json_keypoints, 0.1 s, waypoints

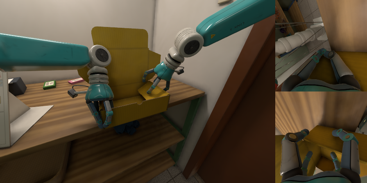R 527 -201 922, 43 30 -85, -75 65 -15, 85, tips 0 -49 123, 46 0 123, 0 49 122, -45 0 123. L 399 28 872, -51 5 -86, 73 56 -40, 17, tips 0 6 126, 1 0 126, 0 -24 118, -18 0 125. Base. Head -16 28. Camera 162 -24 1102, 85 -24 -46, -27 -96 0
{"right": {"points": [474.9, -237.0, 1024.4, 566.1, -235.0, 930.4, 487.8, -167.0, 914.5], "thumb": [0.0, -49.0, 123.3], "index": [45.9, 0.0, 123.3], "middle": [0.0, 49.3, 122.5], "ring": [-45.4, 0.0, 122.9]}, "left": {"points": [459.7, 21.5, 975.6, 412.2, 38.3, 865.1, 385.3, 17.9, 879.7], "thumb": [0.0, 6.2, 125.5], "index": [1.0, 0.0, 125.8], "middle": [0.0, -23.9, 118.3], "ring": [-17.9, 0.0, 125.3]}, "base": [0.0, 0.0, 0.000], "head": [-0.276, 0.485]}

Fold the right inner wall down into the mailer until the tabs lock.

{"right": {"points": [477.5, -239.4, 1011.1, 562.0, -231.8, 916.0, 498.1, -175.9, 902.5], "thumb": [0.0, -46.0, 123.3], "index": [40.8, 0.0, 123.3], "middle": [0.0, 44.1, 123.6], "ring": [-40.4, 0.0, 122.9]}, "left": {"points": [459.9, 20.0, 960.0, 403.3, 36.1, 854.8, 386.8, 23.2, 864.2], "thumb": [0.0, -23.6, 103.5], "index": [-36.3, 0.0, 93.9], "middle": [0.0, -18.2, 117.9], "ring": [-13.2, 0.0, 124.0]}, "base": [-0.1, 0.0, 0.000], "head": [-0.287, 0.482]}
